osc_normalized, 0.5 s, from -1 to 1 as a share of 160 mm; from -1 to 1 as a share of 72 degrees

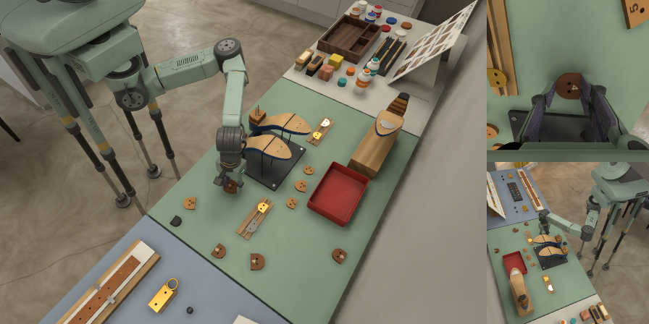R 671 -18 836, 0 0 -100, -100 -9 0, 43. Base. Camera 1014 -433 1732, -34 47 -82, 82 58 0

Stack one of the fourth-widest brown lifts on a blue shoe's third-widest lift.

[-0.085, 0.142, 0.395, -0.002, 0.002, 0.650, 0.41, 0.000, 0.000, 0.000]
